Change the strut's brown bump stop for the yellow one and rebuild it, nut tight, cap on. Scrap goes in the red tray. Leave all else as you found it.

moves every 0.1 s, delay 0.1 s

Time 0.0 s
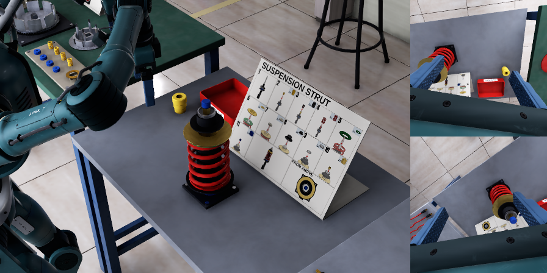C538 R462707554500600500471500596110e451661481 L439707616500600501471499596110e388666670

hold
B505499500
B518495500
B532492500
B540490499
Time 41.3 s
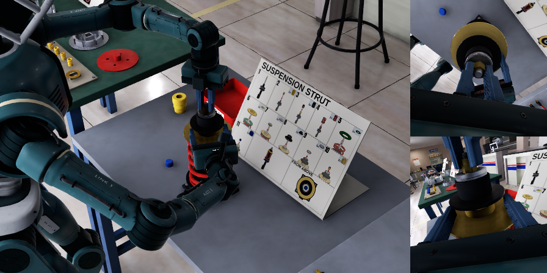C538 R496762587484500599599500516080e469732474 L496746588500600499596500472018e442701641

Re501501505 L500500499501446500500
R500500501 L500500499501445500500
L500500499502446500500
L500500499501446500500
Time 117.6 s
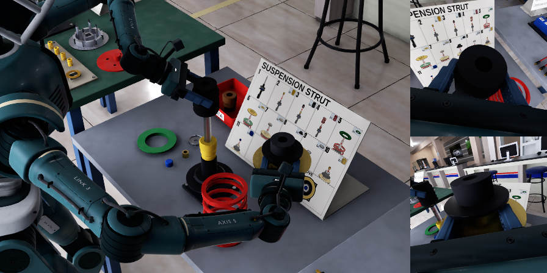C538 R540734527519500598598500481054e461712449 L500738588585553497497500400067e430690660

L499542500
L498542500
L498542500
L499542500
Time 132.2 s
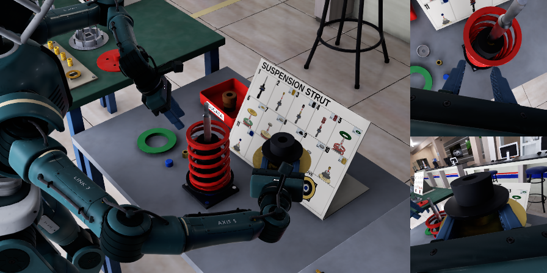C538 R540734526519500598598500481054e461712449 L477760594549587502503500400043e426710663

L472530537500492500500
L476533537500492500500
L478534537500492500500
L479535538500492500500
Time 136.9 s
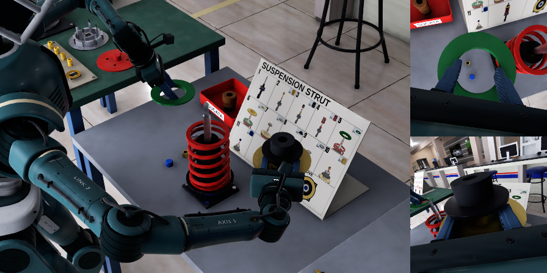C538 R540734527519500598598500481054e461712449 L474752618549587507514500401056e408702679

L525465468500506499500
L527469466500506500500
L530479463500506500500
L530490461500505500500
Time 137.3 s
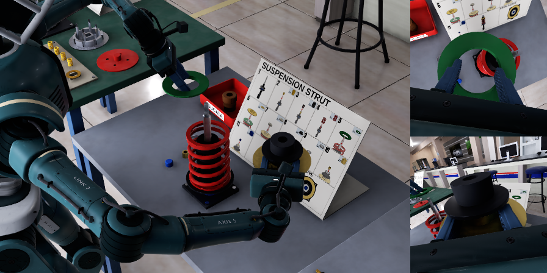C538 R540734527519500598598500481054e461712449 L485736604550587502505500400056e422694669

L526500466500505499500
L520506475500504499500
L510506487
L503503496
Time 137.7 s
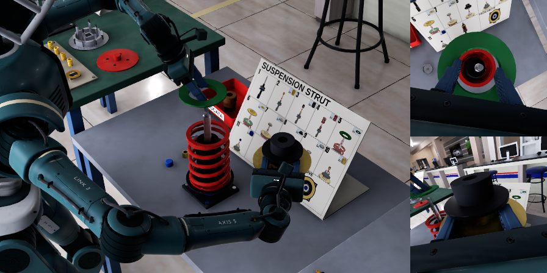C538 R540734526519500598598500481054e461712449 L496735589550587499497501400056e433694656

hold
hold
hold
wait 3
L499499500
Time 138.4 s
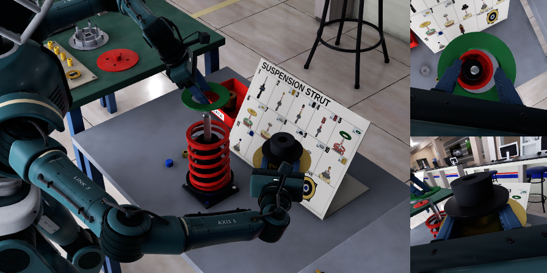C538 R540734527519500598598500481054e461712449 L497736588550587499497500400056e434694655

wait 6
L500510501
L501522502
L501531502
L500536501e500515500
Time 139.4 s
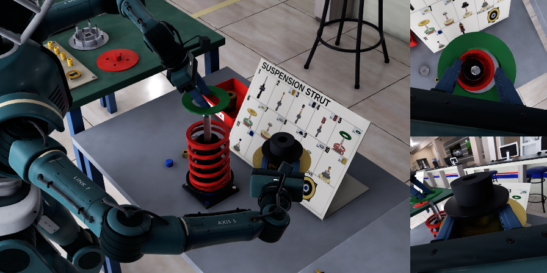C538 R540734527519500598598500481054e461712449 L497741588550587499497500400056e434697655

L499539500
L499538500
L498532500
L498526500
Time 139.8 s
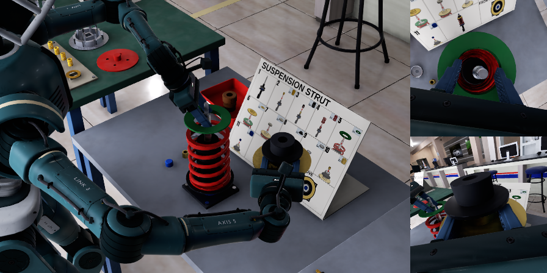C538 R540734527519500598598500481054e461712449 L498757588550587499497500400056e434704655

L499519500
L500514500
L500507500
hold
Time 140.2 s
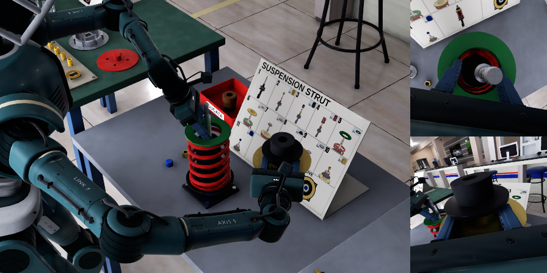C538 R540734527519500598598500481054e461712449 L498766588550587499497500400056e434709655

hold
hold
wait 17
R491497512501498500500 L499501500500500501490
R482496524501497500500 L498499500
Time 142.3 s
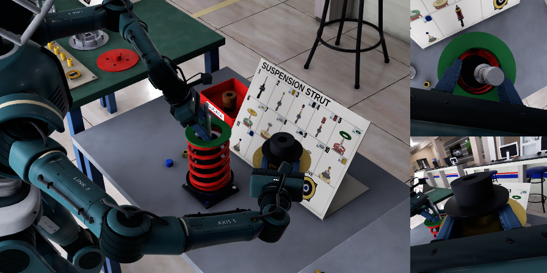C538 R540734527519500598598500481054e461712449 L498766588551586499497500400056e434709655

R474492536501495500500e501495500 L496491500
R471486540500494499500 L492480501
R468481542500493499500 L479477501
R469480541500493500500 L467482501500499500500
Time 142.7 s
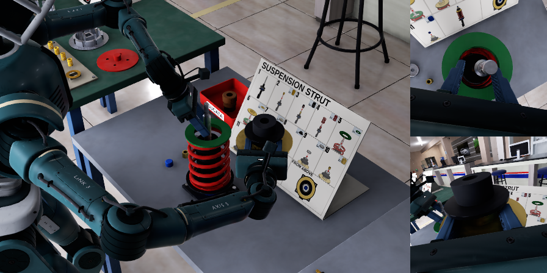C538 R529731543512500599599500488054e461711449 L495761588550587499497500400046e433707656

R470478541501493500500 L461486505500495502500
R469479541501493500500 L459491511500489505500
R469487542501493500500e510498513 L465502521499486507500
R469498542501493500500e512501517 L474514530499485508500
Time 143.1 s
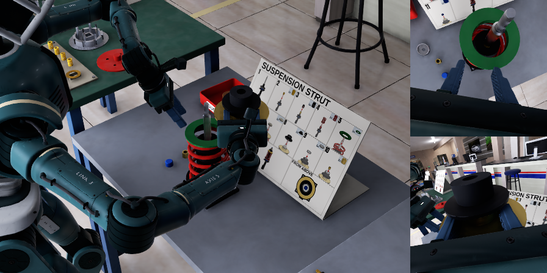C538 R516723561501500600600500499054e464710452 L478756592546589503507500400046e429704661

R469512541501493500500 L484525536498484509500
R471521539500494500500 L492530537498483509500
R473524537500494500500 L498532536498483508500
R473522535501494500500 L502532535497484508500
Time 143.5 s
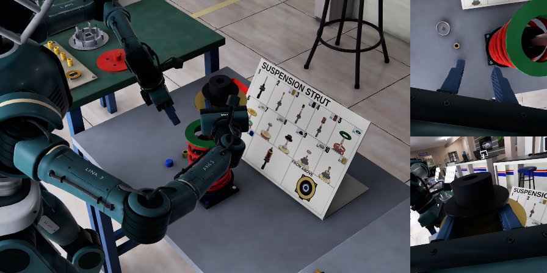C538 R504729579492500600600500508054e469713460 L473767607533594511531500405046e422708668

R477516531501495500500 L504533535496484508500
R482508524501496500500 L506533533496484507500
R490501513 L507533531496484507500
R496499504500499500500 L509533532496483507500
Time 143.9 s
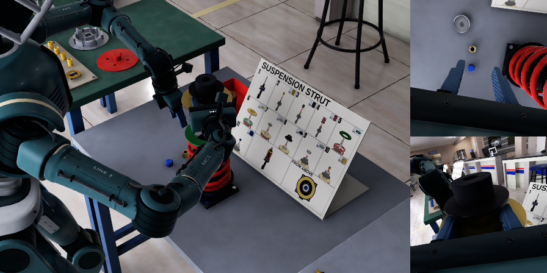C538 R495736592485500599599500515054e473720470 L476782622519598511553500415046e417714671

L510533531495483506500
L510533529495484505500
L511533528494484505500
L511533527494484505500
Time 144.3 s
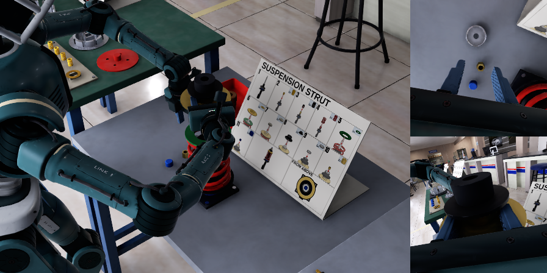C538 R495736592484500599599500516054e473720471 L481796635507600507573500431046e415720670

L510529522495487504500
L507523516496490503500
L504513508498494501500
L501504503
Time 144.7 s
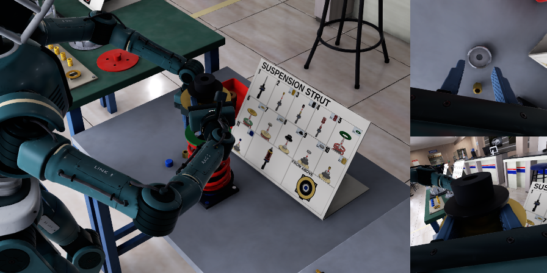C538 R495736592484500599599500516054e473720471 L485808644500600500584500445046e418726666

hold
hold
R499509499 L500502500500500500518
R499521499e498510503 L501505500
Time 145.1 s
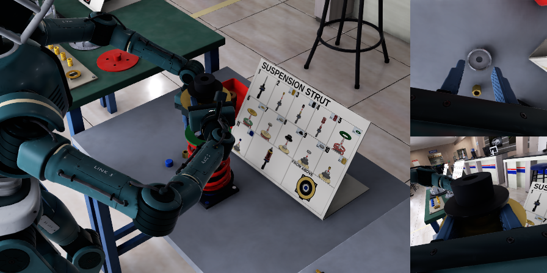C538 R495736592484500599599500516054e473720471 L485808644500600500584500446046e418727666

R499529499 L501507499
R500529500 L500507499
R500531500 L499508500e502501498
R500530500 L500510500
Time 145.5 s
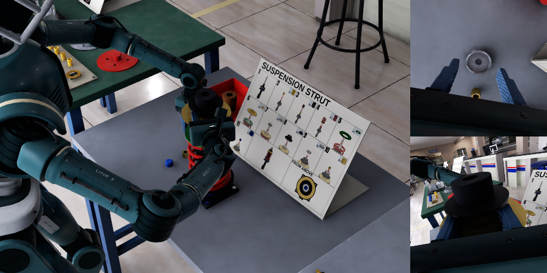C538 R495749592484500599599500516054e472726473 L486812644500600500584500446064e418728664

R498530500 L500515499
R499523500 L499520499
R499517500 L499513500
R499513500 L500504500
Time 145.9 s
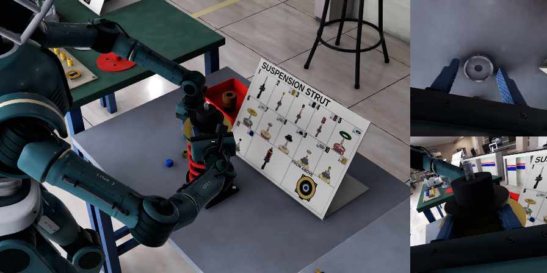C538 R495761592484500599599500516054e470733476 L485818644500600500584500446064e419731662

R499506500
hold
hold
R499502500501500500526 L500500500500500500474
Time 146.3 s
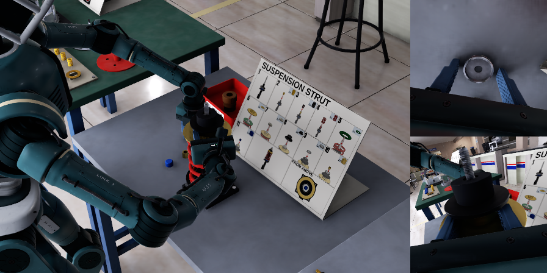C538 R495763592484501599599500516054e470734477 L486819644500600500584500446064e419731662

hold
hold
hold
hold
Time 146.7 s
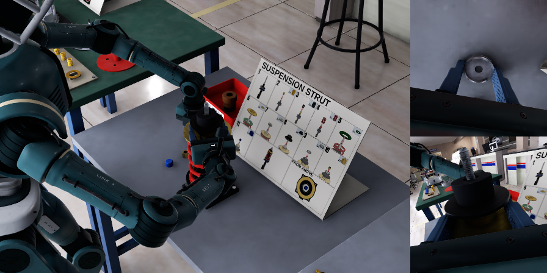C538 R495763592484500599599500516079e470734477 L486819644500600500584500446047e419731662

hold
R500502498 L500498500
R502500491 L500487500500498500500
R503498482e499493486 L501474499500495500500
R505498472e497491481 L502461493500491500500
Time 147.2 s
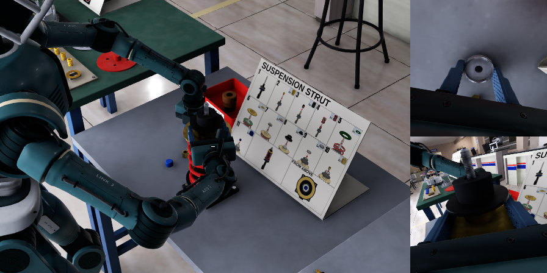C538 R495763589484500599599500516080e469734476 L486815644500600500585500448047e419730662

R506499468e494492478 L502454489501487500500
R507498465e493492477 L504450485501484500500
R507495464e493490477 L504451482500483500500
R508491462e492487475 L505451480500483500500
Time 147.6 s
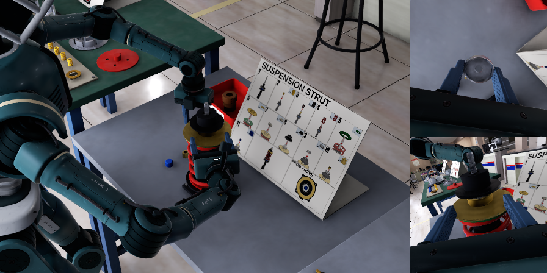C538 R497762575484500599599500516080e467731467 L487795639501600501594500466047e419722667

R507488462e492486476 L505453479500483500500
R506488468 L506452477500483500500
R504491477 L505454475500484500500e513480494
R503495488 L506454474500483500500
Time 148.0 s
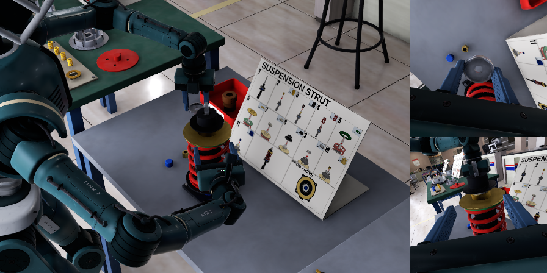C538 R500757561484500599599500516080e463725457 L488774629501600500600499491047e422715667

L507456473500483500500
L507457471500483500500
L507458469500483500500
L508459466500483500500
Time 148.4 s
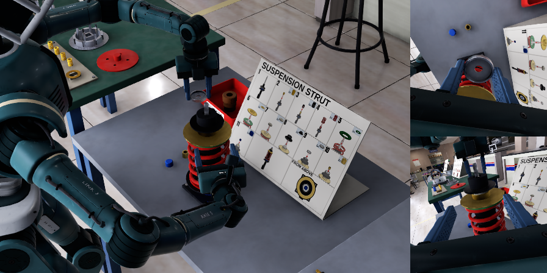C538 R500757559484500599599500516080e462724455 L491755617500600500599499516047e428707662

L509462465500484500500e520479477
L509466462500484500500
L509470460500483500500
L509479461500485499500
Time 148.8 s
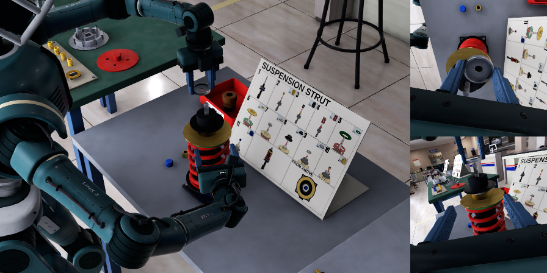C538 R500757559484500599599500516080e462724455 L494740601500600500592500540047e437698652

L508490467500488499500
L505503480500493500500
L502511491499497500500
L500509497
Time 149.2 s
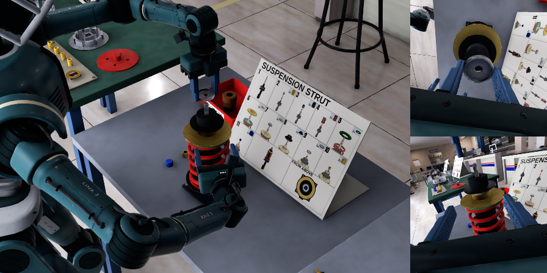C538 R500757559484500599599500516080e462724455 L496737589500600501585500553047e442696641

L500503499
hold
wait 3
L501503499
L501506498
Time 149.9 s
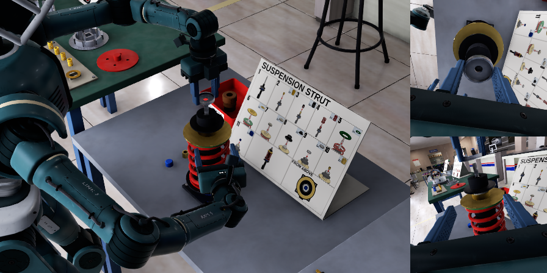C538 R500757559484500599599500516080e462724455 L496739588500600500585500553047e442697640

L501509498
L500510499
L500507500
hold
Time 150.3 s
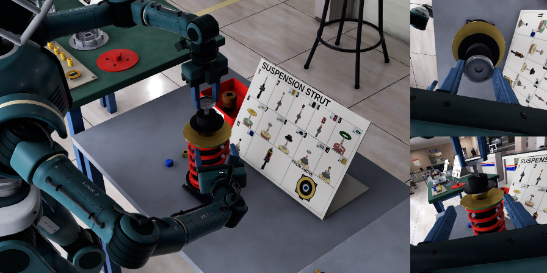C538 R500757559484500599599500516080e462724455 L496742588500600500585500553047e443699640

hold
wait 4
L501499500
hold
hold
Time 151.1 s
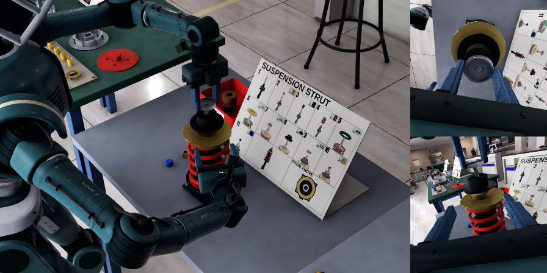C538 R500757559484500599599500516080e462724455 L496743588500600500585500553047e443699640

L500507499
L500514499
L500517500
L500516500e499503502
L500510500e500502500
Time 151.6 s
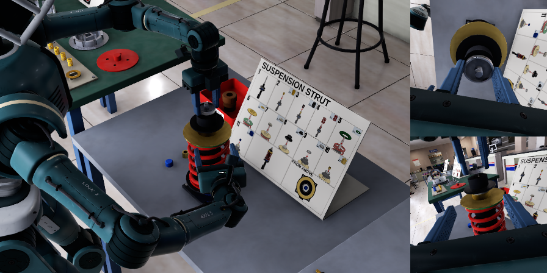C538 R500757559484500599599500516080e462724455 L496747588500600500585500553047e442702640

Le500501500
hold
hold
L500502500501500500511
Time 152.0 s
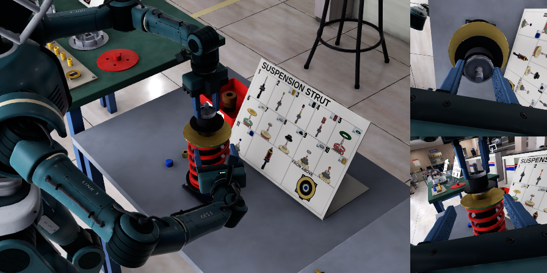C538 R500757559484500599599500516080e462724456 L496749588500600500585500553047e442702640

hold
hold
R500500500
L500497500
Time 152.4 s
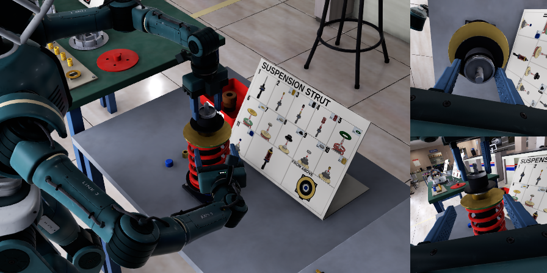C538 R500757559484500599599500516080e462724455 L496750588500600500585500553058e442702640

L500486500
L501473501500499500500
L502461503500494500500
L504455508500489500500
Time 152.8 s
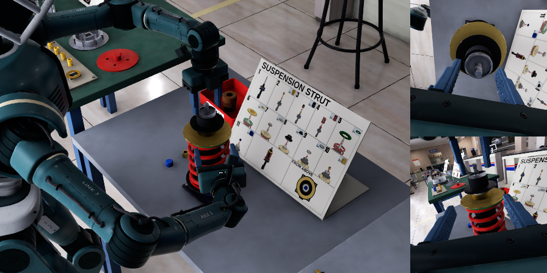C538 R500756559484500599599500516080e462724455 L497744588500600500584500554058e443699640

L508461520500485500500
L510473533500483500500
L508492543500482500500
L503509545500481500500e488503524
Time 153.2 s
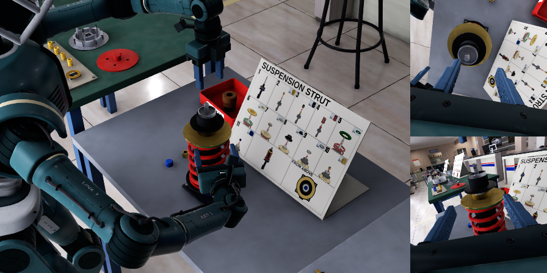C538 R500757559484500599599500516080e462724455 L500728596500600500572500570058e442692641

L495524542500481500500e485510529
L488533535500481499500
L484539528500482499500
L481542522500481500500
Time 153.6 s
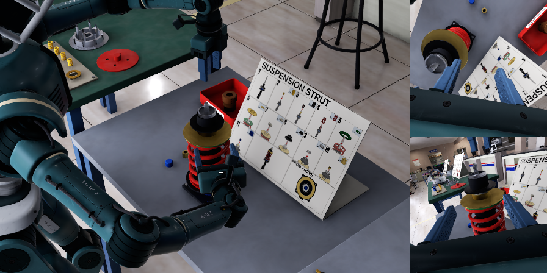C538 R500756559484500599599500516080e462724455 L499736614500600500549500587058e435696653

L480543517501481501500
L479545514501481500500
L480545511500482500500e482519516
L480547509500481500500
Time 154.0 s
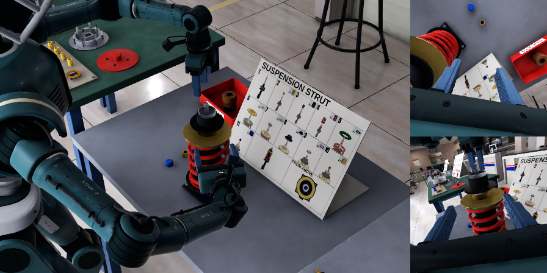C538 R500757559484500599599500516080e462724456 L491755622500600500523500597058e427706663

L482546506500481500500
L483547504500482500500
L486548504500482500500
L488549503500481500500
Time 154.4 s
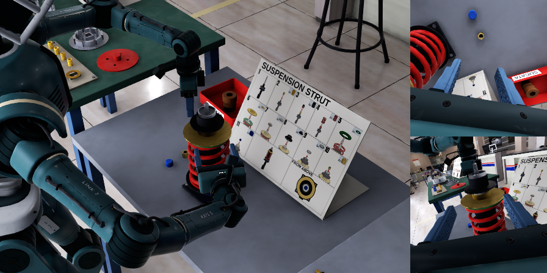C538 R500756559484500599599500516080e462724455 L483775625500600500495500600058e420715668

L490549502500481499500
L491549501500482499500e494521496
L494544501500484500500e498517494
L498536500500487500500
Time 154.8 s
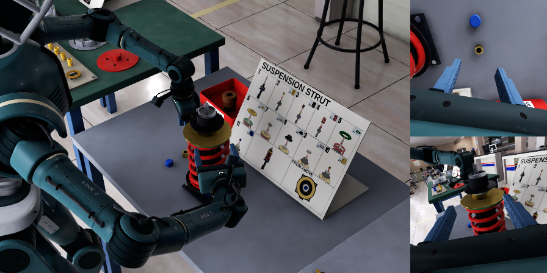C538 R500756559484500599599500516080e462724455 L478797627500600500467500594058e417725667

L499521500500492500500
hold
hold
hold
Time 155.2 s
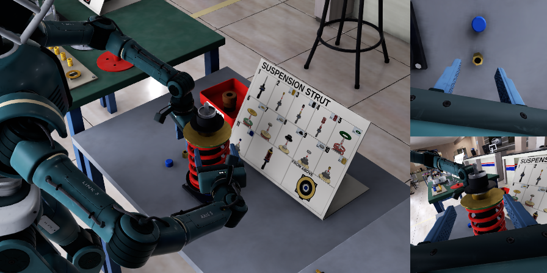C538 R500757559484500599599500516080e462724455 L478807627500600500455500589058e416730665

L500509499500500500478
L500519498500499500500
L500523498
L500521499
